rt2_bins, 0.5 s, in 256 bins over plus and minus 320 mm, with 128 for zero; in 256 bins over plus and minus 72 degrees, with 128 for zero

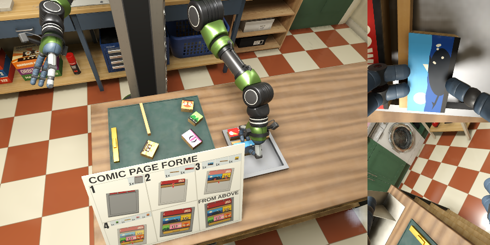R 472 -211 256, 81 -18 -56, -51 -69 -51, 126, tips 0 -75 146, 12 74 147, -12 74 147. L 547 488 25, 0 0 -100, 97 26 0, 38, tips 0 27 129, 12 -28 131, -12 -28 131. Base. Camera 966 219 794, -56 2 -83, -2 100 4

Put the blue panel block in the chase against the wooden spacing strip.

0 128 128 128 128 128 128 0 128 128 128 128 128 128 128 128 128 124 126 128 128 128 128 209 128 128 128 128 128 128 128 128 128 128 128 128
